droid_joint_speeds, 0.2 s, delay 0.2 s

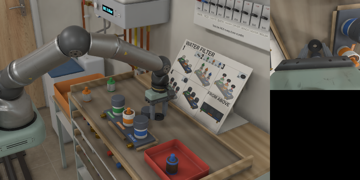R joints 57 53 49 87 -44 61 -87, 562 -260 61, -1 0 -100, -100 0 1, 48. Torso joints 524. Camera -64 -1145 752, 44 76 -47, 86 -50 0

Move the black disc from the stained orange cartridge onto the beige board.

[-0.02, 0.05, -0.04, 0.00, -0.03, -0.06, 0.01, 0.65, 0.000]
